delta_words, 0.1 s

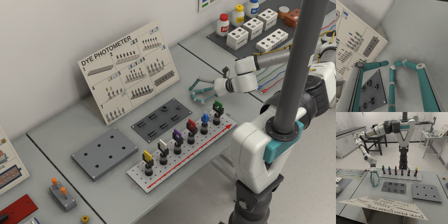R 108 1390 1358, -70 59 39, 51 81 -29, 16, tips 0 -18 199, 11 6 198, -12 6 198. Base. Camera 1406, 0 75 67, 100 0 0

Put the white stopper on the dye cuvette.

R right 0 close 3t500500500i498499499m502500499 B500500500
